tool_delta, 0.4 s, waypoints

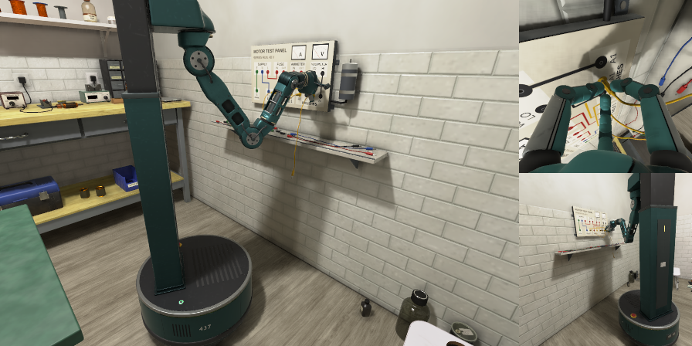R 247 116 1307, 34 48 81, -74 66 -8, 13, tips 0 -11 150, 15 9 151, -14 8 151. Base. Camera 1133, 0 37 93, 100 -1 0

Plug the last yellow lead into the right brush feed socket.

R501511498496498498505t500494501i500500501m499501501 B500500500
